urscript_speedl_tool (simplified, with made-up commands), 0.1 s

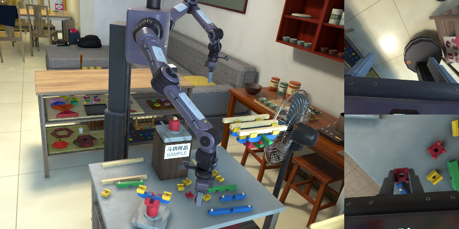R 187 797 961, -1 100 0, 11 0 99, 27. L 304 564 1886, 0 100 0, -14 0 -99, 110. Base. Camera 854, 4 41 91, 99 -10 0

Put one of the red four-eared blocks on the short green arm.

right: speedl(in_tool([0.076, -0.012, -0.146, 0.11, 0.17, -0.49]), a=5)
right: rq_move(255)
left: speedl(in_tool([0.000, 0.000, 0.000, 0.00, 0.00, 0.00]), a=5)
left: rq_move(0)
set_base([0.000, 0.000, 0.00])
